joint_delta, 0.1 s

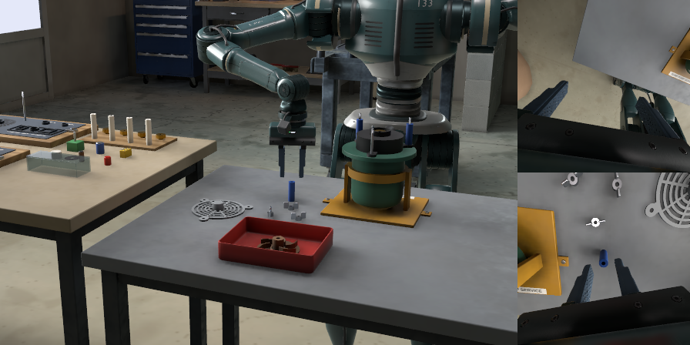R joints 72 54 -95 113 -107 77 51, 392 -224 76, 0 0 -100, 19 -98 0, 36. L joints 18 110 -7 128 112 -87 33, 299 373 310, 0 0 -100, 0 -100 0, 110. Torso joints 425. Base. Camera 2080 114 599, -93 -23 -29, -24 97 0

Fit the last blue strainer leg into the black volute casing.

R494498498496495495500500 L499500501500500500500500 B500500500
